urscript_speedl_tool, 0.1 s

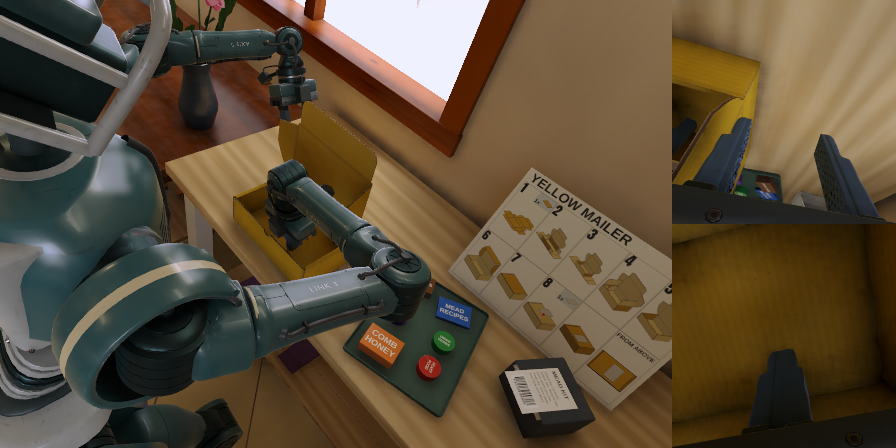R 38 736 628, 14 98 11, 68 -2 -73, 0. L 23 626 892, 25 88 -40, 74 9 67, 52. Base. Camera 773, 13 71 69, 98 -18 0

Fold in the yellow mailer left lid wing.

speedl(in_tool([-0.010, 0.003, 0.061, 0.00, 0.00, 0.00]), a=5) # right
rq_move(255) # right
speedl(in_tool([0.000, 0.000, 0.000, 0.00, 0.00, 0.00]), a=5) # left
rq_move(134) # left
set_base([0.000, 0.000, 0.00])
